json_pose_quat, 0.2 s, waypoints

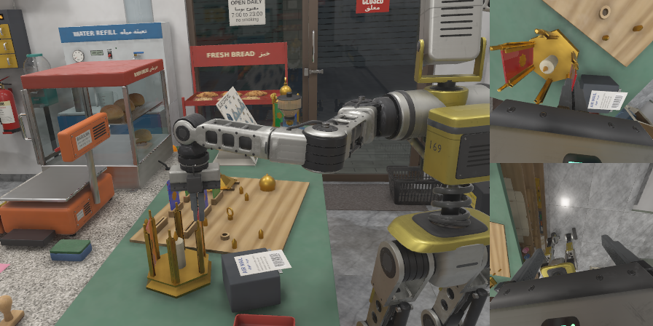R 388 -217 416, 0 0 -100, 0 -100 0, 110. L -26 655 164, 0 0 -100, -13 -99 0, 2. Base. Camera -899 686 603, 93 -16 -34, -18 -98 -5
{"right": {"position": [0.388, -0.217, 0.416], "rotation": [0.001, -1.000, 0.000, 0.000], "gripper": 0.110}, "left": {"position": [-0.026, 0.655, 0.164], "rotation": [0.002, -0.998, 0.066, 0.000], "gripper": 0.002}, "base": [0.000, 0.000, 0.000]}

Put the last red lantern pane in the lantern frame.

{"left": {"position": [-0.026, 0.655, 0.140], "rotation": [0.003, -0.998, 0.066, 0.000], "gripper": 0.000}, "base": [0.000, 0.000, 0.001]}
